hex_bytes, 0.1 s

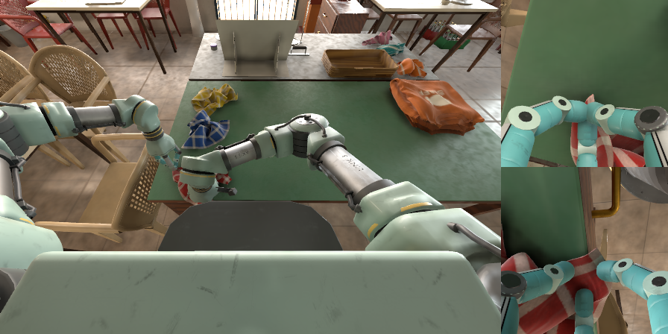R -160 572 225, -16 98 10, -59 -2 -81, 24, tips 0 -19 147, 18 11 146, -16 9 147. L -309 570 356, 7 98 -20, 54 13 83, 0, tips 0 8 142, 7 -1 141, -8 -1 141. Base. Head 0 58. Camera 1389, 0 85 53, 100 0 0

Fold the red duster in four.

800800800800800800FA480084A7D378F7BD7BD86F7BD7BA800800800800800800D7A800800800800800800800800800800800800800800
